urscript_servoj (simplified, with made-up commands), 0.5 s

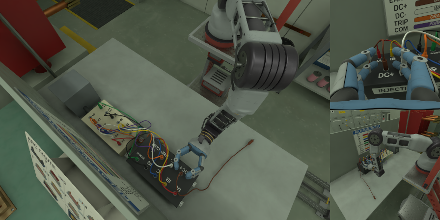R joints -33 77 111 33 -97 102, 747 225 149, 100 1 0, 1 -99 -14, 36, tips 19 -28 146, 18 24 146, -18 27 146, -18 -26 146. Torso joints 591. Base. Camera 862 221 830, -36 -28 -89, -64 77 1
servoj([-0.5744, 1.3493, 1.9289, 0.5723, -1.6908, 1.7858])
rq_move(182)
set_thumb([0.019, -0.028, 0.146])
set_index([0.018, 0.024, 0.146])
set_middle([-0.018, 0.027, 0.146])
set_ring([-0.018, -0.026, 0.146])
set_torso([0.591])
set_base([0.000, 0.000, 0.0000])

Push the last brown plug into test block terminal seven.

servoj([-0.6083, 1.2429, 2.2102, 0.4602, -1.7218, 1.8906])
rq_move(174)
set_thumb([0.019, -0.028, 0.147])
set_index([0.018, 0.028, 0.146])
set_middle([-0.018, 0.028, 0.146])
set_ring([-0.018, -0.028, 0.146])
